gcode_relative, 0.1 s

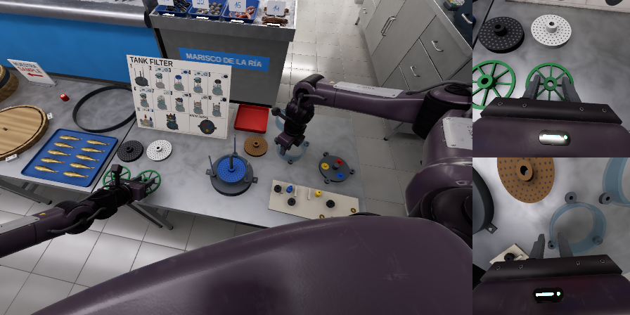R 478 -333 65, 0 0 -100, 48 -88 0, 26. L 530 220 22, 62 -33 -71, -47 -88 0, 44. Base. Head -17 58. Camera 122 -20 711, 50 -15 -85, -29 -96 0

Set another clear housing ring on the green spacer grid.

T2 G91 G1 X0.0 Y0.0 Z0.0 A0.0 B0.0 C0.0 S19.1
